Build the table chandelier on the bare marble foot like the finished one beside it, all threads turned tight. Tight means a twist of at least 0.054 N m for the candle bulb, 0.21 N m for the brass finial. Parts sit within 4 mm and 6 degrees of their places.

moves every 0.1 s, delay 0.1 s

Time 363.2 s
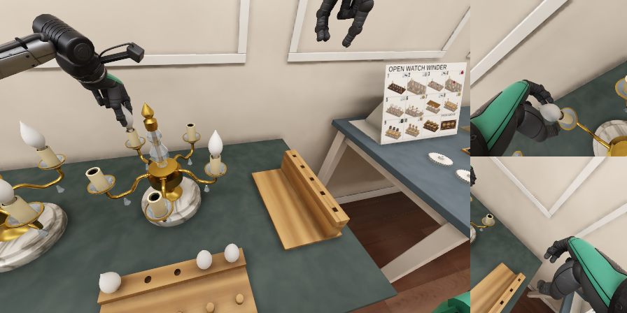C540 R551514361500600500457500590044t515517624i524576625m506576625r490540566l479539560e606510283 L425566366503600498531497405041t515481624i524426625m506426625r490459565l479460559e399529265 E486532

L500500499498444501500
L500500500498444502500l501500500e555492529
L501500499498456502500
L502498499499477501500
L501499498499493500500
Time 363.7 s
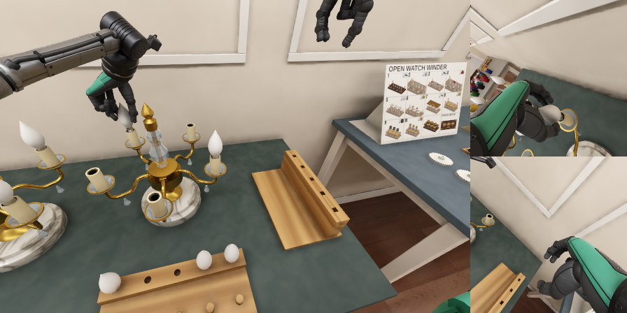C540 R551514361500600500457500590044t515517624i524576625m506576625r490540566l479539560e606510282 L425565366502600499596497471041t515481624i524426625m506426625r490460566l479461560e420525277 E486532

hold
hold
L501501500500501500500t500495500i500505500m500505500
L501501500500502500500
L501501500499503500500t500495500i500505500m500505500
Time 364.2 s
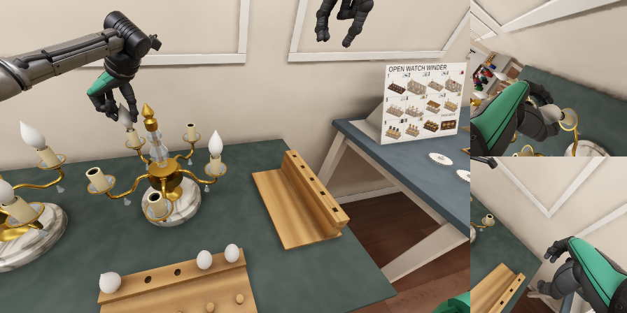C540 R551514361500600500457500590044t515517624i524576625m506576625r490540566l479539560e606510283 L425565366503600499596497473038t515480624i524427625m506427625r490460566l479461560e423525278 E486532

L500500500500507500500t500499500i500501500m500501500
L500500500500524500500t500495499i500502499m500502499l500500499
L499500500501542499500t501490498i499505499m500504499r500500497l500500497
L499500499501553498500t501487497i499506499m500506498e450504473
L499500499501556498500r500500497l501500497
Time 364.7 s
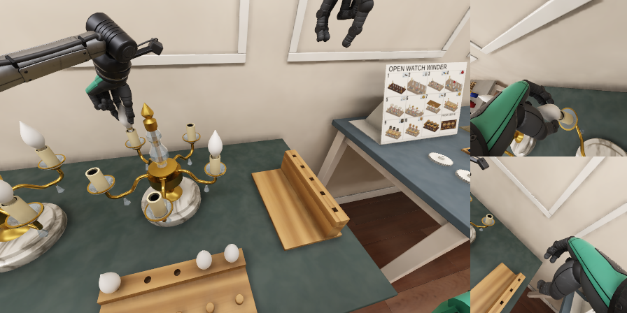C540 R552514361499600500457500590044t515517624i524576625m506576625r490540566l479539560e606510282 L425566366502600498577497436029t515475624i523431625m506431625r490460564l479461558e413526274 E486532

L500500500501556498500t501487497i499507499m500507498r500500497l501499497
L500500500501555498500
L500500500502554498500r500500497l500500498e485511487
L500500500502554498500t500487497m500506498r500499497l500500498
L500499500501554498500
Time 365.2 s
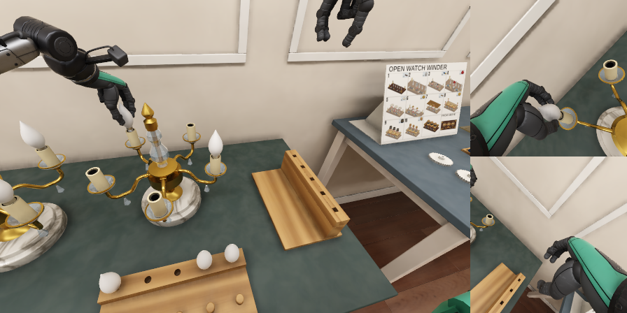C540 R552514361500600500457500590044t515517624i524576625m506576625r490540566l479539560e606510282 L425566366501600498500498400028t515475624i523431625m506432625r490460560l479460554e398531264 E486532

L500500500501552498500
L501500500502536498500r500499498l500499499
L501500500501516499500
L500499499500504500500
Lr499499499l500499499
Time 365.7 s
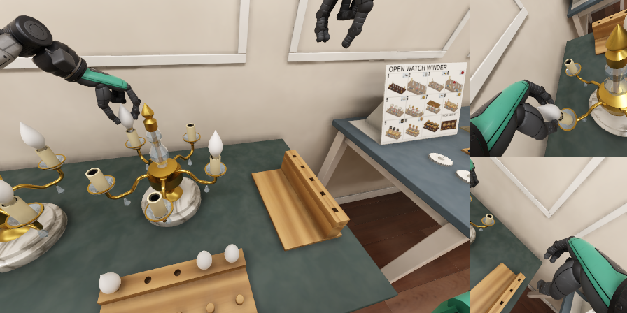C540 R551514361500600500457500590044t515517624i524576625m506576625r490540566l479539560e606510282 L425566366502600498435500424028t515475624i523432625m506432625r490459557l478459552e404534269 E486532

hold
Lt501489498i500506499m500505499
L500499501500499500500t500496499i500502499m500502499
L501499501500496501500t500501500i500499500m500499500r501501500l500501501
L501499500500481501500
L500499500499462501500t500501500i499498500m500498500e479495483
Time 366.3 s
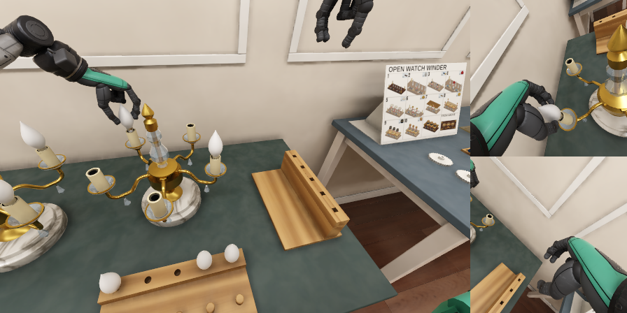C540 R551514361500600500457500590044t515517624i524576625m506576625r490540566l479539560e606510282 L425566366502600498439500421031t514477624i524431625m506431625r490458556l478459552e404534269 E486532

L499499499499450501500t500501500i500497500m500497500
L500499499499447501500t500504500i500495500m500496500
L501500500500445501500r500500502l501500501
L502500501500444501500t501503500i500498500m500498500r500500504e515484512
L501499501499444501500t501501500r499499505l501501505
